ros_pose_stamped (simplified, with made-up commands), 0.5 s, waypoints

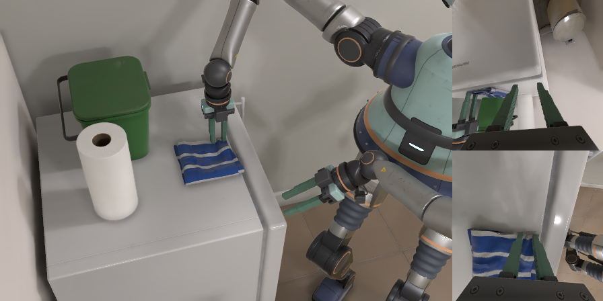R 281 -478 20, 0 1 -100, -82 57 0, 20. L 359 -187 45, 52 -60 -62, 75 66 0, 40. Camera 1081 198 1113, -53 -42 -74, -64 77 1
right_pose: {position: {x: 0.2809, y: -0.4776, z: 0.0202}, orientation: {x: -0.466, y: 0.885, z: 0.002, w: 0.003}}
right_gripper: {position: 0.0200}
left_pose: {position: {x: 0.3592, y: -0.1873, z: 0.0452}, orientation: {x: 0.373, y: 0.818, z: -0.182, w: 0.399}}
left_gripper: {position: 0.0400}

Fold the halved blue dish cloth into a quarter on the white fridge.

right_pose: {position: {x: 0.2832, y: -0.4800, z: 0.0172}, orientation: {x: -0.468, y: 0.884, z: 0.004, w: 0.003}}
right_gripper: {position: 0.0116}
left_pose: {position: {x: 0.3593, y: -0.1878, z: 0.0448}, orientation: {x: 0.373, y: 0.818, z: -0.182, w: 0.398}}
